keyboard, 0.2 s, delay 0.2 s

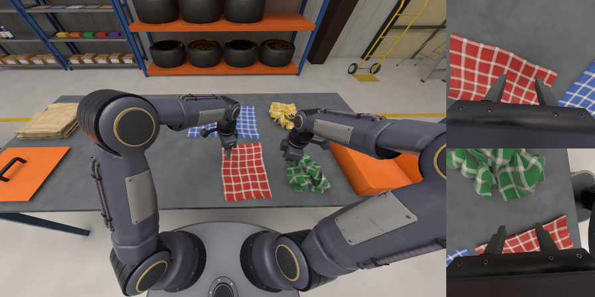R 261 527 343, 0 100 0, -28 0 -96, 52. L 11 527 401, 0 100 0, -31 0 95, 52. Base. Head 0 52. Camera 1459, 0 79 61, 100 0 0

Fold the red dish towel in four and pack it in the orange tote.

R> a7 r1 w16 q7 L> a15 s11 e7
